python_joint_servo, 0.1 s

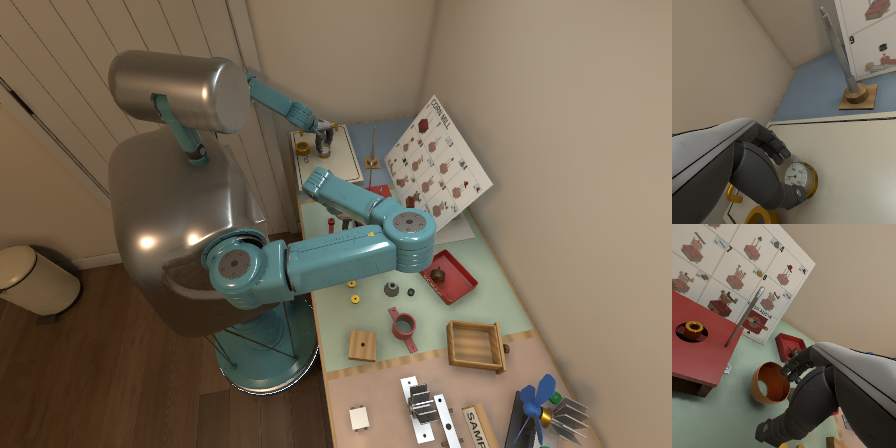R joints 103 21 -106 130 64 -108 148, 400 -114 908, 0 0 -100, 77 -64 0, 72, tips 15 3 124, 21 90 125, 4 90 126. L joints 90 64 -102 118 38 -76 99, 501 339 851, 0 0 -100, -84 -54 0, 42, tips 16 -18 125, 21 -74 126, 4 -75 125. Torso joints 263. Base. Camera 121 -550 1666, 25 53 -81, 89 -46 -4
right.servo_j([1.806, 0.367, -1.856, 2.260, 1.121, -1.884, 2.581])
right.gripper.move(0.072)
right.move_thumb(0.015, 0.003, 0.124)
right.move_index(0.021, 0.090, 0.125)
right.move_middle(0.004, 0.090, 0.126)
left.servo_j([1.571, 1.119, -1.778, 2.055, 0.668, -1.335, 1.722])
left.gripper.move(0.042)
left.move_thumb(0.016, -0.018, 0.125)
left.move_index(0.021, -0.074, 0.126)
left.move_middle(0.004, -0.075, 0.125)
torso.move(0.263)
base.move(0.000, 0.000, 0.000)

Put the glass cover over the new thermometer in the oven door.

left.servo_j([1.557, 1.114, -1.781, 2.046, 0.654, -1.326, 1.731])
left.gripper.move(0.028)
left.move_thumb(0.015, -0.029, 0.122)
left.move_index(0.021, -0.067, 0.124)
left.move_middle(0.004, -0.071, 0.124)
